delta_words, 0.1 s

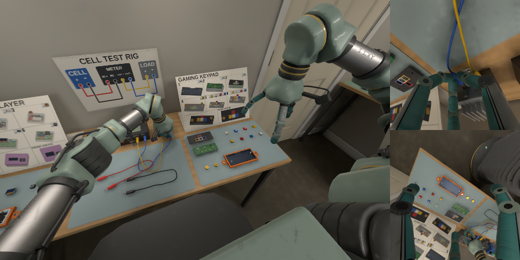R 237 305 346, 0 100 0, -93 0 -37, 142, tips 0 -82 147, 71 41 147, -71 41 147. L -133 553 509, 15 97 21, -96 19 -19, 5, tips 0 12 146, 7 -8 144, -5 -8 144. Base. Camera 589, 0 71 70, 100 0 0

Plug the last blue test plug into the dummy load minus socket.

R right 0 tipaway 0 L left 1 away 5 tipaway 0 open 4t500480488i481514485m517515484 B500500500
